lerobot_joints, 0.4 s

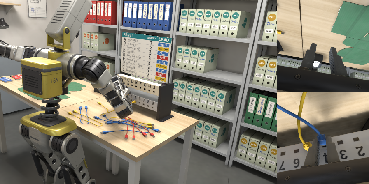R joints 33 15 -43 98 3 -88 52, 543 -113 89, 62 -11 -77, 17 98 0, 15. L joints 68 101 -78 129 76 -53 24, 379 378 185, 49 -9 -87, 18 98 0, 29. Torso joints 443. Base. Camera -805 -940 647, 84 46 -30, 50 -86 7
{"right_j1.pos": 33.3, "right_j2.pos": 15.3, "right_j3.pos": -43.4, "right_j4.pos": 98.4, "right_j5.pos": 2.7, "right_j6.pos": -88.3, "right_j7.pos": 52.4, "right_grip.pos": 13, "left_j1.pos": 68.4, "left_j2.pos": 100.5, "left_j3.pos": -77.7, "left_j4.pos": 129.1, "left_j5.pos": 75.6, "left_j6.pos": -52.6, "left_j7.pos": 23.8, "left_grip.pos": 26, "t1.pos": 443.1, "forward.pos": 0.0, "left.pos": 0.0, "turn_left.pos": 0.0}

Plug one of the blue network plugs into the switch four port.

{"right_j1.pos": 34.9, "right_j2.pos": 14.7, "right_j3.pos": -42.8, "right_j4.pos": 95.0, "right_j5.pos": 3.3, "right_j6.pos": -86.2, "right_j7.pos": 51.4, "right_grip.pos": 0, "left_j1.pos": 68.4, "left_j2.pos": 100.3, "left_j3.pos": -77.7, "left_j4.pos": 129.0, "left_j5.pos": 75.5, "left_j6.pos": -52.7, "left_j7.pos": 23.9, "left_grip.pos": 26, "t1.pos": 443.1, "forward.pos": 0.0, "left.pos": 0.0, "turn_left.pos": 0.0}
